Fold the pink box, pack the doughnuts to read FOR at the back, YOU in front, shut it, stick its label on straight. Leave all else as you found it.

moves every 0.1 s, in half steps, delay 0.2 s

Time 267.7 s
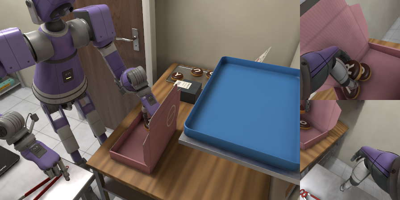C538 R412666369500600500589500455058t515497625i515597625m506543574r490540566e316619391 L491676428501600501442499582067t515495624i524413625m507412625r490458560e462667506

L477540432497528502500e517488478
L487538461497518502500e520488497
L498524485e514494503
Le504498502
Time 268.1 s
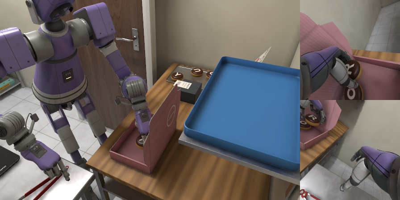C538 R412666369500600500589500455058t515497625i515597625m506543574r490540566e316619391 L485683410500600501467499594067t515494624i524413625m507412625r490458560e466664501

hold
hold
L500520500
L500540500
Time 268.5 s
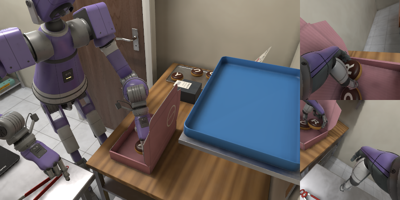C538 R412666369500600500589500455058t515497625i515597625m506543574r490540566e316619391 L485684410500600500467500595067t515494624i524413625m507412625r490458560e466664501

L498548501
L498542501i499502500m500501500
L500540500
L500538500i500502500r500501501
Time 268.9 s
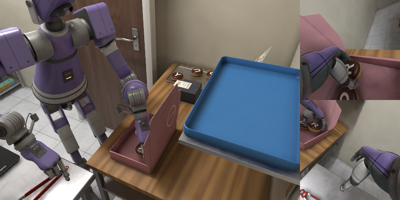C538 R412666369500600500589500455058t515497625i515597625m506543574r490540566e316619391 L484691410500600500467500594066t515494624i524413625m507412625r490458560e464666503

L500532500
L500524500
L500514500
hold
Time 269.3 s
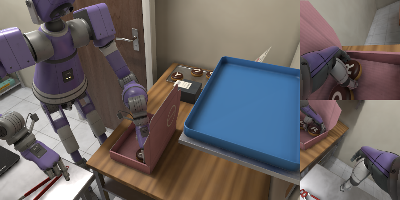C538 R412666369500600500589500455058t515497625i515597625m506543574r490540566e316619391 L484699410500600500467500594066t515494624i524413625m507412625r490459560e463667505

hold
Lt500496500i500502500
Lt500499500i500501500m500501500
Lt500501500i500499500m500499500
Lt500501500m500498500
Lt500502500i500498500m500497500
Lt500503500i500497500m500497500
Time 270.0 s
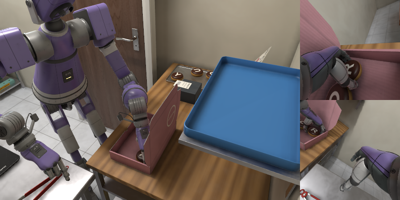C538 R412666369500600500589500455058t515497625i515597625m506543574r490540566e316619391 L484699410500600500467500594071t515496624i524411625m507410625r490459561e462667505

Lt500506500i500494500m500495500r500500501
Lt500507500i500492500m500493500r500501503
Lm499494500r500501504
Li500498500m499496500
Lr500500502
L500498500m499498500
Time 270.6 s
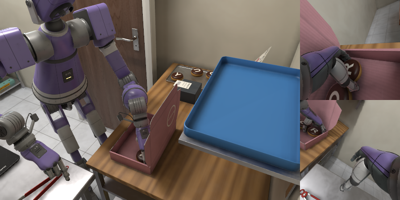C538 R412666369500600500589500455058t515497625i515597625m506543574r490540566e316619391 L484699410500600500467500594086t515504624i524403625m506402625r490460565e462667505

L500494500r500500501
L500470500
L502444499
L502430499m501500500
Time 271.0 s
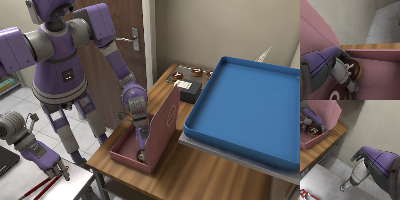C538 R412666369500600500589500455058t515497625i515597625m506543574r490540566e316619391 L484695410500600500467500594086t515504624i524403625m506401625r490460566e463666504

L500428500m501501500
L500428500
L501430502501498502500m500502500
L506446517503482501500
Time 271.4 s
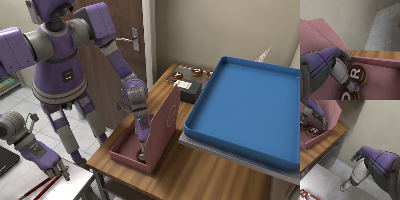C538 R412666369500600500589500455058t515497625i515597625m506543574r490540566e316619391 L484683410500600499467501594086t515504624i524403625m507401625r490460566e466664501

L509464530502468499500
L506484525500474500500
L502494511
hold
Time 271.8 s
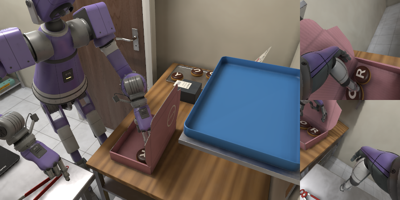C538 R412666369500600500589500455058t515497625i515597625m506543574r490540566e316619391 L486674415500600500452500588085t515504624i524403625m507403625r490460566e467664500

hold
hold
hold
Le477508489
Le451518478
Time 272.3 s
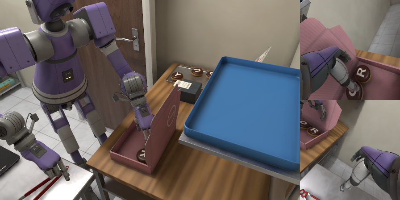C538 R412666369500600500589500455058t515497625i515597625m506543574r490540566e316619391 L486674414500600500452500588085t515504624i524403625m507403625r490460566e466664500

Le439518470
Le438514468
Le443510469
hold
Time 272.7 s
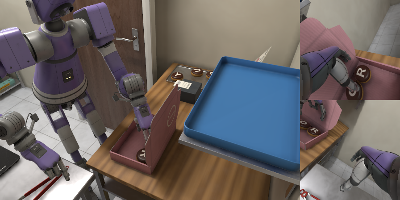C538 R412666369500600500589500455058t515497625i515597625m506543574r490540566e316619391 L486674414499600500453500588085t515504624i524403625m507403625r490460566e455667494

hold
hold
hold
L517500551500488500500e527506551
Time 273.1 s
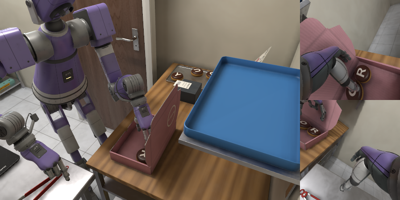C538 R412666369500600500589500455058t515497625i515597625m506543574r490540566e316619391 L486674414500600500452500588085t515504624i524403625m507403625r490460566e451668492

L534502601500476500500e556506606
L545502625500472500500e553504624
L545502623500472500500e524502607
L546500617500472500500
